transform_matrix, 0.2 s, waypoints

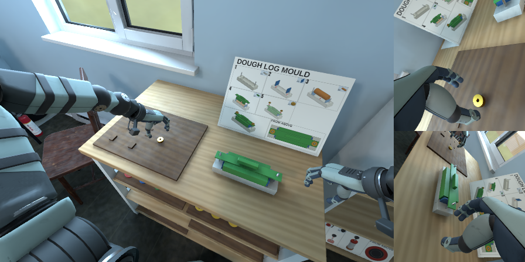R 438 -176 958, 0 1 -100, 53 85 1, 44, tips 12 11 104, 20 67 105, 5 67 105, -9 34 56. L 488 363 896, 1 1 -100, -87 50 0, 58, tips 13 -4 104, 20 -74 105, 5 -74 105, -8 -34 56. Base. Head 24 47. Camera 126 33 1400, 62 28 -73, 41 -91 0
right matrix: -0.850 0.527 0.004 0.438 0.527 0.850 0.006 -0.176 0.000 0.007 -1.000 0.958; gripper: 0.044; thumb: 0.012 0.011 0.104; index: 0.020 0.067 0.105; middle: 0.005 0.067 0.105; ring: -0.009 0.034 0.056
left matrix: -0.495 -0.869 0.008 0.488 -0.869 0.495 0.008 0.363 -0.011 -0.003 -1.000 0.896; gripper: 0.058; thumb: 0.013 -0.004 0.104; index: 0.020 -0.074 0.105; middle: 0.005 -0.074 0.105; ring: -0.008 -0.034 0.056
base: 0.000 0.000 0.000
head: 0.427 0.819

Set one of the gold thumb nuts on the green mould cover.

right matrix: -0.850 0.527 0.004 0.439 0.527 0.850 0.007 -0.176 0.000 0.008 -1.000 0.958; thumb: 0.013 0.011 0.104; index: 0.020 0.068 0.105; ring: -0.009 0.035 0.055
left matrix: -0.495 -0.869 0.008 0.489 -0.869 0.495 0.007 0.364 -0.011 -0.003 -1.000 0.887; gripper: 0.053; thumb: 0.013 -0.008 0.105; index: 0.020 -0.071 0.105; middle: 0.005 -0.070 0.105
